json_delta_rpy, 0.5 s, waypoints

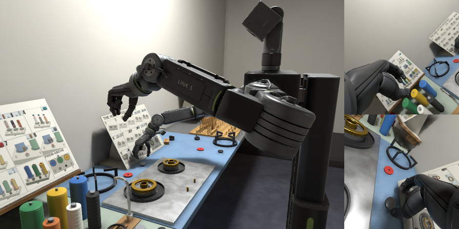R 645 -136 58, 0 0 -100, 64 77 0, 46, tips 13 10 104, 20 68 105, 5 69 105, -8 34 56, -18 32 50. L 439 381 400, 34 -9 -94, -90 24 -35, 22, tips 13 -22 104, 20 -56 105, 5 -56 105, -8 -34 55, -18 -33 50. Base. Camera 50 998 555, 35 -91 -21, -94 -35 0

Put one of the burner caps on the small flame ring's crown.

{"right": {"position": {"x": 0.4, "y": -0.1, "z": -45.5}, "rotation": {"roll": -0.4, "pitch": -0.1, "yaw": 0.0}, "grip": 0.58, "thumb": {"thumb_x": -0.4, "thumb_y": -0.2, "thumb_z": 0.0}, "index": {"index_x": 0.0, "index_y": 0.2, "index_z": 0.0}, "middle": {"middle_x": 0.0, "middle_y": -0.1, "middle_z": 0.0}, "ring": {"ring_x": 0.0, "ring_y": 0.7, "ring_z": -0.4}, "little": {"little_x": -0.2, "little_y": 0.5, "little_z": -0.5}}, "left": {"position": {"x": 0.3, "y": 0.0, "z": -0.2}, "thumb": {"thumb_x": 0.2, "thumb_y": -0.2, "thumb_z": 0.0}, "middle": {"middle_x": 0.3, "middle_y": -0.3, "middle_z": -0.7}, "ring": {"ring_x": 0.0, "ring_y": 0.0, "ring_z": -0.3}, "little": {"little_x": 0.2, "little_y": 0.0, "little_z": 0.0}}, "base": {"forward": 0.2, "left": 0.0, "turn_left": 0.0}}
